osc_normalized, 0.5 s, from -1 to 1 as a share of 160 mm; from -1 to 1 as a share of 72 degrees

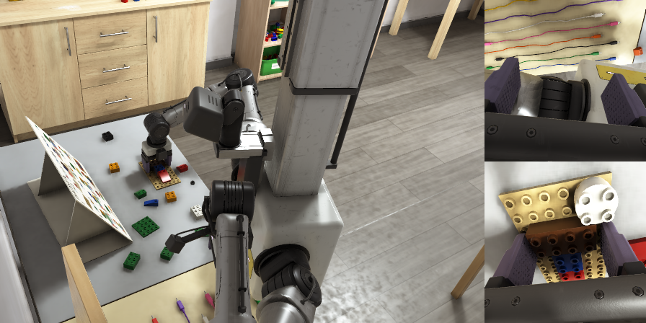R 286 -546 25, 0 0 -100, -93 -37 0, 74. L 199 222 427, 1 1 -100, 1 -100 -1, 94. Base. Camera 354 781 1182, -22 -74 -64, -98 19 11

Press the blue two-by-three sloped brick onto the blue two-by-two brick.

[0.001, -0.004, 0.094, 0.000, 0.000, 0.007, -0.56, 0.000, 0.000, 0.000, 0.000, 0.000, 0.000, -1.00, 0.000, 0.000, 0.000]
